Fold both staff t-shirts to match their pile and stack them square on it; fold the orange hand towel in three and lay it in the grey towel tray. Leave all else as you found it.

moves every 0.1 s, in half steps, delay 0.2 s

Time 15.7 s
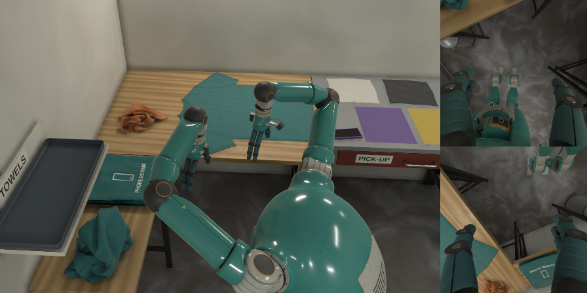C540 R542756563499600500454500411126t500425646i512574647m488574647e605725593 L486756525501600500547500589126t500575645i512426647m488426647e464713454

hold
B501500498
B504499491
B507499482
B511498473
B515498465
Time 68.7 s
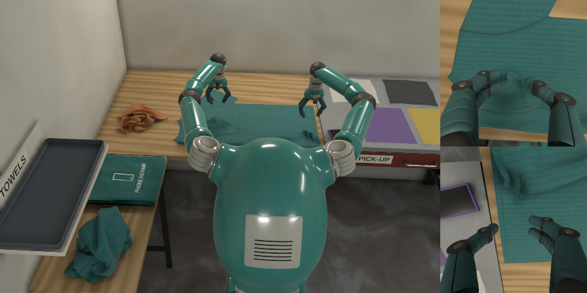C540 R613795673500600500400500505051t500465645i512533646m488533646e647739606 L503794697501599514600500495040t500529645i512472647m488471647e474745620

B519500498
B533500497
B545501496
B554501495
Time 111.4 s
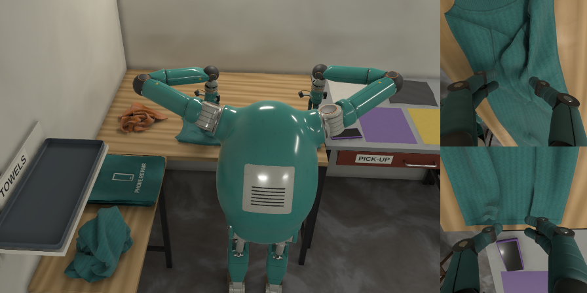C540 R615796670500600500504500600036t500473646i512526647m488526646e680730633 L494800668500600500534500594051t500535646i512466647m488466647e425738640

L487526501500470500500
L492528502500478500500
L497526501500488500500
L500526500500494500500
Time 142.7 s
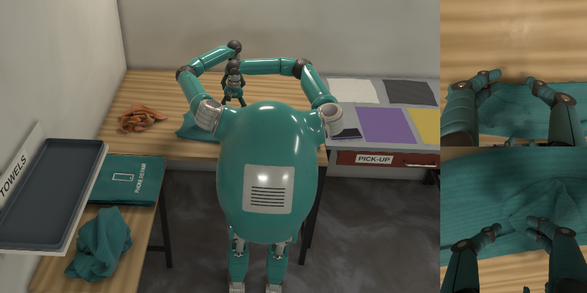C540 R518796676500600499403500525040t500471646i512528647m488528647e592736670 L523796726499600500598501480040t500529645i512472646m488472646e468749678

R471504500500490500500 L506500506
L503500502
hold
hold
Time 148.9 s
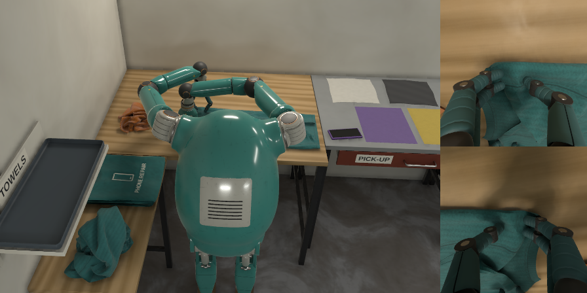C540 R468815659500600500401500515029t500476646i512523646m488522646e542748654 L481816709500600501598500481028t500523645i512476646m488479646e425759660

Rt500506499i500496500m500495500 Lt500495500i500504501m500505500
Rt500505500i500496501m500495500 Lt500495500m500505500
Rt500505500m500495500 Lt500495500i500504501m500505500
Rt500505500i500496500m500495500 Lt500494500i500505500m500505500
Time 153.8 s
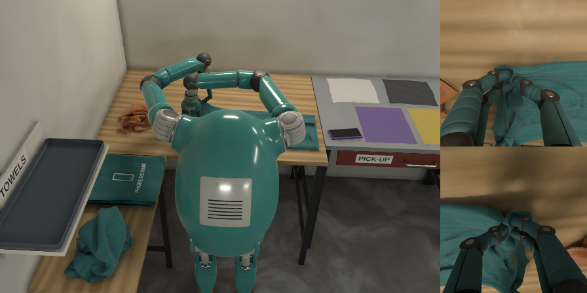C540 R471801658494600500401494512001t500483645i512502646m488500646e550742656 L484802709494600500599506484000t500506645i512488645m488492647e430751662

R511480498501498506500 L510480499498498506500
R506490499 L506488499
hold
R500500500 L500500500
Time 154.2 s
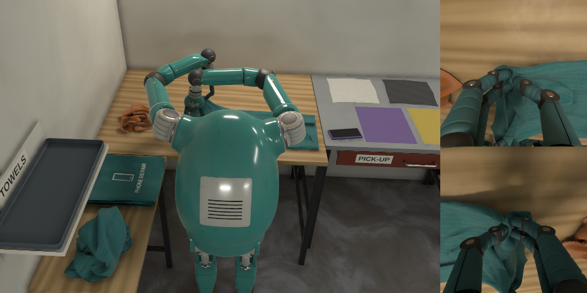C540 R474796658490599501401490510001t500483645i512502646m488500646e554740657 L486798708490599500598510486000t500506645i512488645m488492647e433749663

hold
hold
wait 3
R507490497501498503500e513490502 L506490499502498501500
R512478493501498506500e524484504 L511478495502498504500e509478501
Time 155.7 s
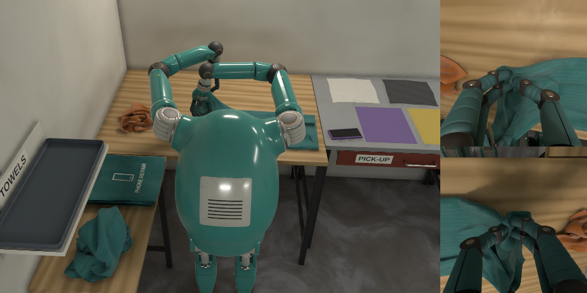C540 R483784654480598501402480505000t500483645i512502646m488500646e569735658 L493785705483599501598517491000t500506644i512488645m488492647e441734663

R537472488499500509500 L525474490501496506500
R537476488500500507500 L527476492501498506500e532474499
R535480490498500506500e525498495 L524478492499498504500e532472495
R532480492500500507500e542500494 L523478494501498503500e529474495
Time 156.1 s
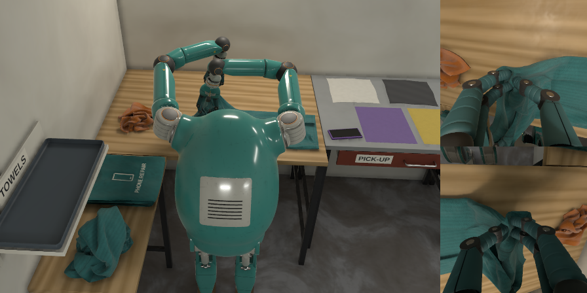C540 R489778652474597501404474505000t500484645i512502646m488500646e580733657 L498779704480598501598521493000t500506644i512488645m488492647e448727662

R530482494500500507500 L520484494501498503500e525480495
R526484493 L519486496502498504500e525482495
R515494495499500502500 L512494496
hold
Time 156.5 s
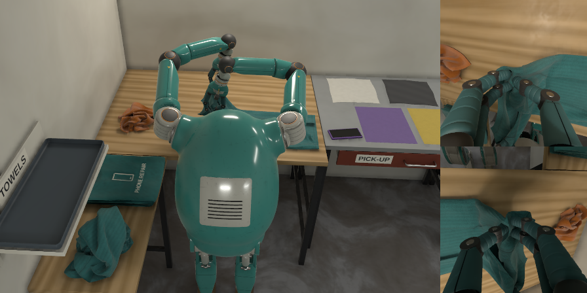C540 R497773650469595501405469505000t500484645i512502646m488500646e588733656 L503775702476597502597524495000t500506644i512488645m488492647e454722661

hold
hold
hold
B500499500
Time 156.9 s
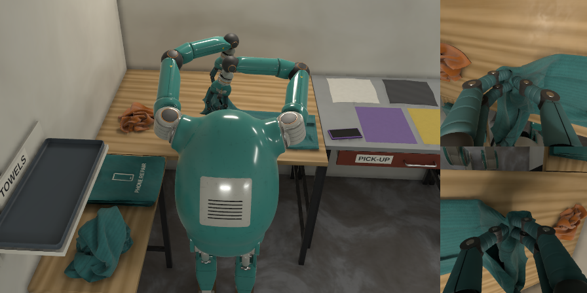C540 R497773650469595501405469505000t500484645i512502646m488500646e589733656 L504775702476597502597524495000t500506644i512488645m488492647e454721661

B500496500
B500490500
B500484500
B500479499
B500474499
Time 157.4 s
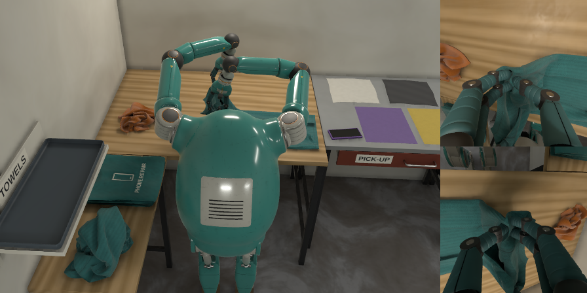C540 R499773650469595501405469505000t500484645i512502646m488500646e592733656 L506775702476597502597524495000t500506644i512488645m488492647e458721661

B500470500
B500467500
B500465499
B500464499
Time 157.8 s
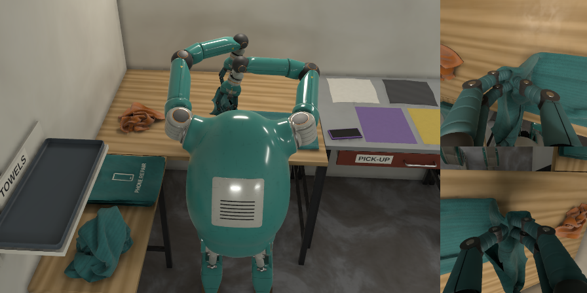C540 R511773649469595501405469505000t500484645i512502646m488500646e605733655 L518775701476597502597524495000t500506644i512488645m488492647e470721660

B500464499
B500465500
B500467500
B500470499
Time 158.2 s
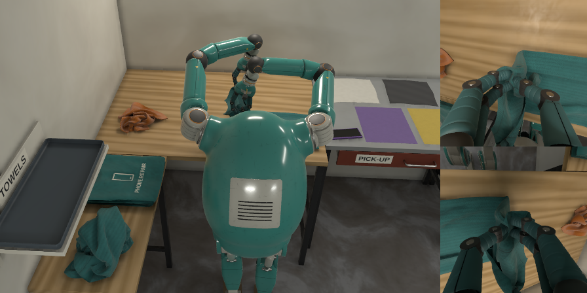C540 R527773649469595501405469505000t500484645i512502646m488500646e621733654 L534775701476597502597524495000t500506644i512488645m488492647e486721660

B500474499
B501478500
R498500499 B501483500
B500489500
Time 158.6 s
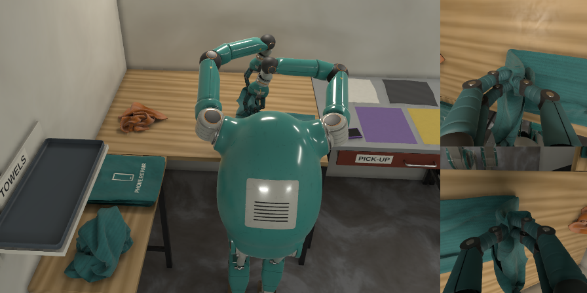C540 R540773648469595501405469506000t500484645i512502646m488500646e633733653 L547775700476597502597524495000t500506644i512488645m488492647e498721659

B500495500
hold
B500499500
B500498500
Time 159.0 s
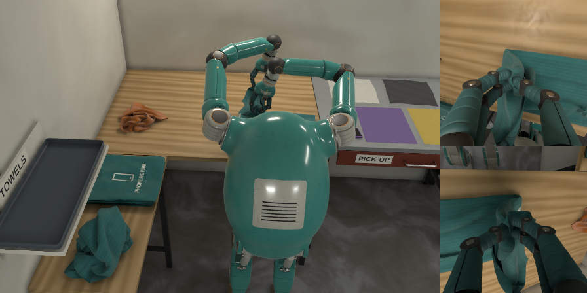C540 R544773648469595501405469505000t500484645i512502646m488500646e636733653 L551775700476597502597524495000t500506644i512488645m488492647e501721659

B500497500
B500496500
B500495500
B500494500
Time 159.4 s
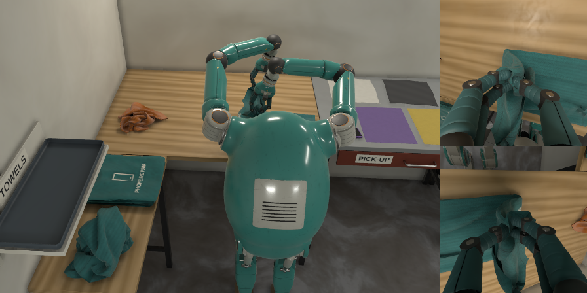C540 R545773648469595501405469505000t500484645i512502646m488500646e637733653 L552775700476597502597524495000t500506644i512488645m488492647e502721659

B500493499
B500493499
B500492500
B500491500
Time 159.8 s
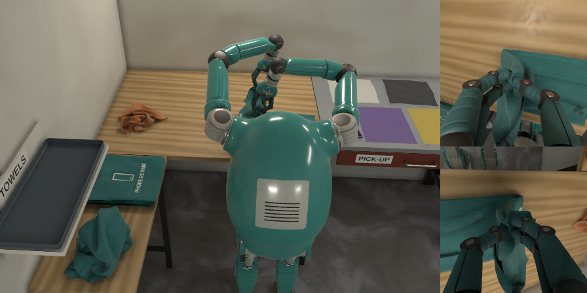C540 R548773647469595501405469506000t500484645i512502646m488500646e640733653 L554775700476597502597524495000t500506644i512488645m488492647e505721659

B500491500
B500491500
B500490500
B500490500
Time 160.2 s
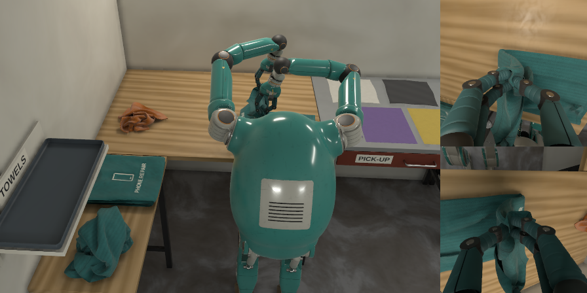C540 R551773647469595501405469506000t500484645i512502646m488500646e643733653 L558775699476597502597524495000t500506644i512488645m488492647e509721659

B500489500
B500489500
B500489500
B500489499
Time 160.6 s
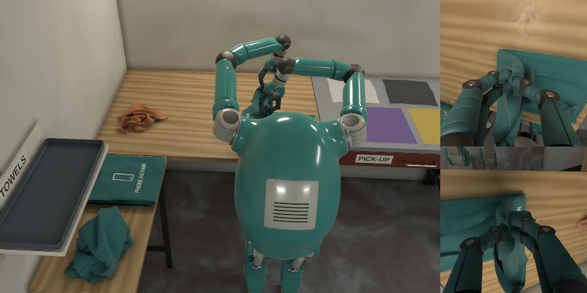C540 R556773647469595501405469506000t500484645i512502646m488500646e648733652 L563775699476597502597524495000t500506644i512488645m488492647e514721659

B500489499
B500490500
B500490500
B500490500
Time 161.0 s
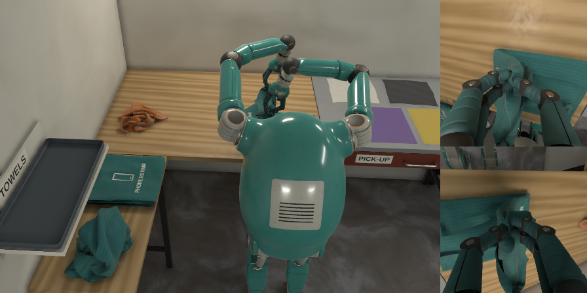C540 R561773647469595501405469506000t500484645i512502646m488500646e653733652 L568775699476597502597524494000t500506644i512488645m488492647e518721658

B500490500
B500491500
B500491500
B500492500
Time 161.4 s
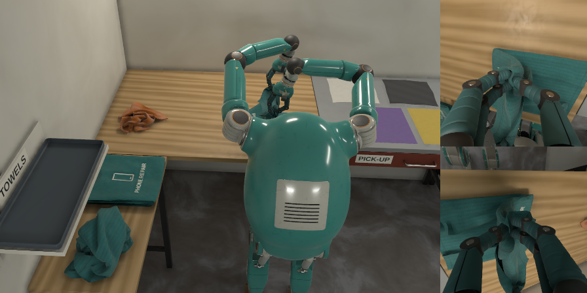C540 R566773646469595501405469506000t500484645i512502646m488500646e657733652 L572775698476597502597524494000t500506644i512488645m488492647e523721658

B500493500
B500493500
B500494500
B500495500
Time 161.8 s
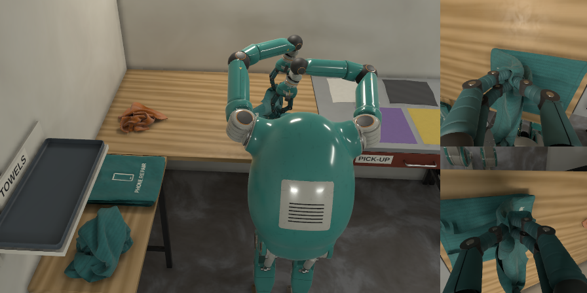C540 R569773646469595501405469506000t500484645i512502646m488500646e660733651 L575775698476597502597524494000t500506644i512488645m488492647e526721658

B500496500
B500497500
B500498500
B500498500
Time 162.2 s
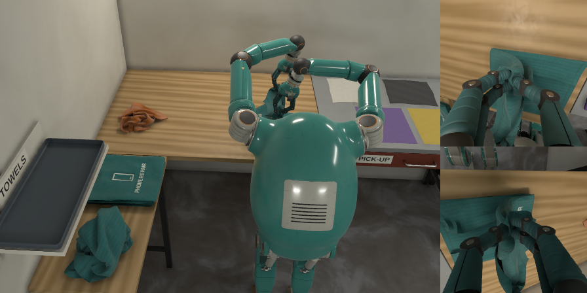C540 R570773646469595501405469506000t500484645i512502646m488500646e662733651 L577775698476597502597524494000t500506644i512488645m488492647e528721658

hold
hold
hold
hold
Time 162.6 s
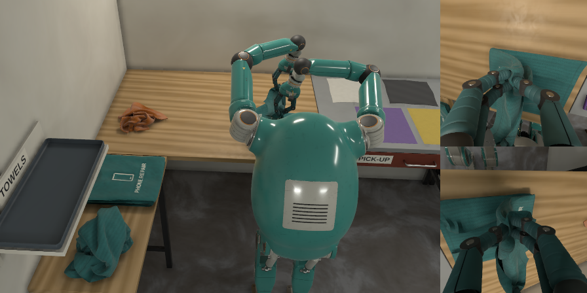C540 R571773646469595501405469506000t500484645i512502646m488500646e663733651 L578775698476597502597524494000t500506644i512488645m488492647e528721658

hold
hold
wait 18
R508504498501500503500 L508504498
R517510497501500506500 L514510497501500503500
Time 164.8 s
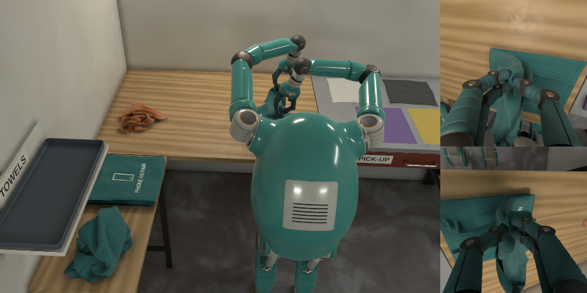C540 R571773646469595501405469506000t500484645i512502646m488500646e663733651 L578775698476597502597524494000t500506644i512488645m488492647e528721658

R524514497500500507500 L519514496
R524516497500500507500 L521516497501500503500
R525518495500500507500 L521518497
R525520495500500507500 L522520495499498504500
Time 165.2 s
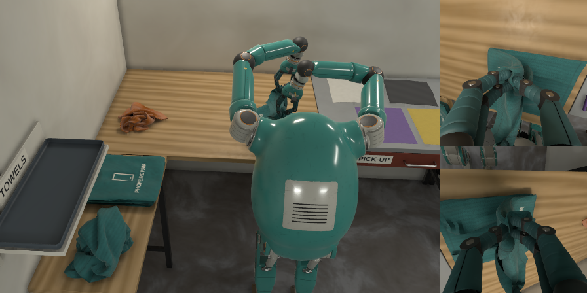C540 R575776646465594502406465506000t500484645i512502646m488500646e669736650 L581777698475597502597525494000t500506644i512488645m488492647e532723658

R527522496502498508500 L525520495
R527524496501498510500 L527522496499500504500
R527524496501500510500 L524524497
R528526494499500509500 L521528497501500503500
